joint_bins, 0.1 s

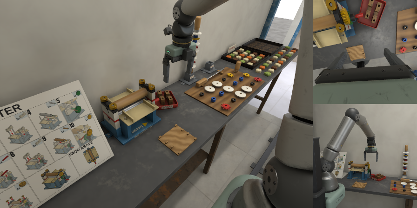R joints 56 26 39 103 -19 58 -2, 487 -211 232, 0 0 -100, -13 -99 0, 110. Torso joints 514. Base. Camera 111 284 569, 55 -56 -62, -70 -72 2

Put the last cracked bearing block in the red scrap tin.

131 125 131 132 130 128 120 255 128 128 128 128
